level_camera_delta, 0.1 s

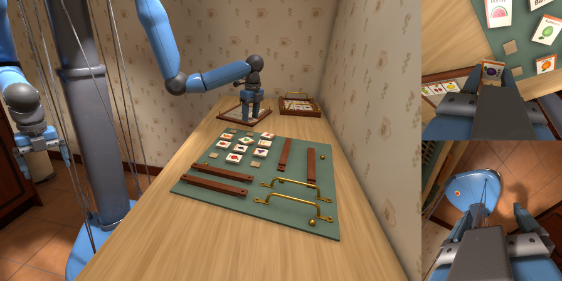R -500 397 606, 0 100 0, -77 0 -63, 94. L 176 364 968, 0 100 -1, -84 0 -55, 47. Base. Camera 1233, 0 44 90, 100 0 0

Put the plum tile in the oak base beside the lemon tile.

L503500534501540500497 B500500500
